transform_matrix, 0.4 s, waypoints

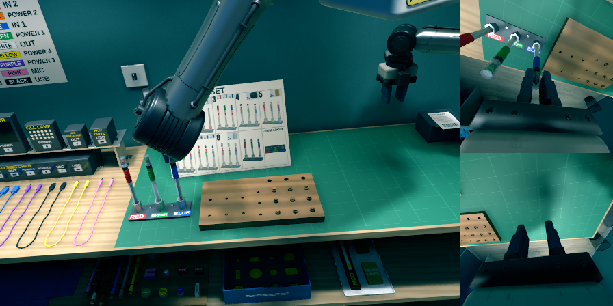R 210 -260 249, 0 0 -100, -39 -92 0, 32. L 383 406 206, 0 0 -100, -31 -95 0, 15. Base. Camera -465 608 770, 75 -34 -56, -47 -88 -9
right matrix: 0.921 -0.390 0.000 0.210 -0.390 -0.921 0.000 -0.260 0.000 0.000 -1.000 0.249; gripper: 0.032
left matrix: 0.950 -0.312 0.001 0.383 -0.312 -0.950 0.003 0.406 0.000 -0.004 -1.000 0.206; gripper: 0.015
base: 0.000 0.000 0.000

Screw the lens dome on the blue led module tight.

right matrix: 0.921 -0.390 -0.001 0.210 -0.390 -0.921 -0.001 -0.260 0.000 0.001 -1.000 0.249
left matrix: 0.379 -0.926 0.003 0.384 -0.926 -0.379 0.001 0.406 0.000 -0.003 -1.000 0.206; gripper: 0.011
